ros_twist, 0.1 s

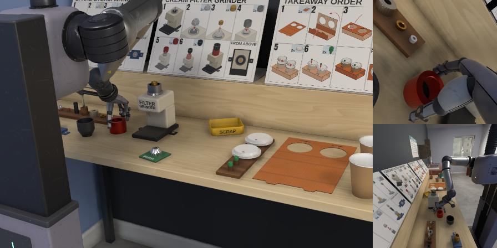R 423 110 36, -2 2 -100, 100 -1 -2, 77, tips 13 -6 104, 20 84 105, 5 84 105, -9 34 54. Base. Camera -827 -889 603, 81 47 -35, 49 -87 -5

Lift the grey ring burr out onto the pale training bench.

twist: {linear: {x: 0.015, y: -0.030, z: 0.171}, angular: {x: 0.31, y: -0.01, z: -0.04}}
gripper: {position: 0.076}
thumb: {thumb_x: 0.000, thumb_y: 0.000, thumb_z: 0.000}
index: {index_x: 0.000, index_y: 0.000, index_z: 0.000}
middle: {middle_x: 0.000, middle_y: 0.000, middle_z: 0.000}
ring: {ring_x: 0.000, ring_y: 0.000, ring_z: 0.000}
cmd_vel: {linear: {x: 0.000, y: 0.000}, angular: {z: 0.00}}
